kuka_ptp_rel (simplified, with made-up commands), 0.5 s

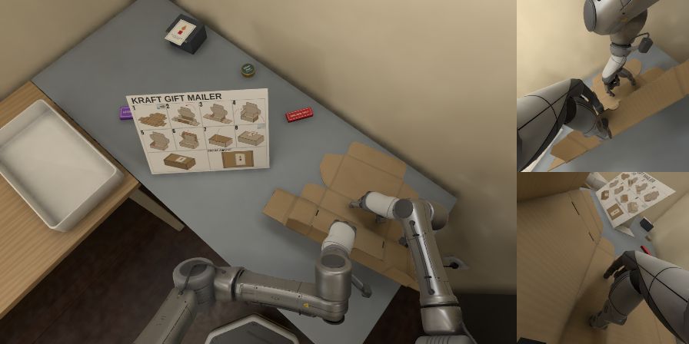R joints 56 17 -42 43 82 -62 -63, 746 -91 18, 1 0 -100, 19 98 0, 53, tips 11 3 134, 16 98 135, 7 47 80, -11 44 71. L joints 38 13 -56 105 3 -96 67, 594 -22 138, 4 0 -100, -100 1 -4, 0, tips 18 -42 122, 21 -58 123, 7 -49 68, -11 -47 60. Torso joints 836. Base. Camera 394 119 1026, 32 16 -93, 42 -91 -2

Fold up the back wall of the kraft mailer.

R: PTP_REL {A1 -3.97, A2 9.81, A3 -1.59, A4 24.22, A5 -1.92, A6 -4.11, A7 14.46}
R: GRIP(59.7)
R: SET_thumb({thumb_x -1.1, thumb_y -5.7, thumb_z -0.5})
R: SET_index({index_x -0.1, index_y 4.1, index_z 0.5})
L: PTP_REL {A1 -6.13, A2 1.42, A3 -6.18, A4 2.09, A5 -11.93, A6 4.44, A7 4.48}
L: GRIP(0.1)
